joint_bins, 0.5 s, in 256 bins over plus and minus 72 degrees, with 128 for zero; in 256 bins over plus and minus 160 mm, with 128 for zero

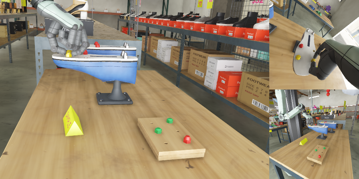R joints -81 -16 133 -19 -85 30, 186 343 161, 0 -1 -100, 67 74 -1, 7, tips 23 38 128, 25 74 131, 8 54 76, -14 51 67. Torso joints 721. Base. Camera 932 64 297, -77 56 -29, 57 82 6

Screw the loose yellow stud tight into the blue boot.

155 129 127 176 133 54 18 127 128 128 127 128 127 128 127 138 128 125 137 128 128 128 128
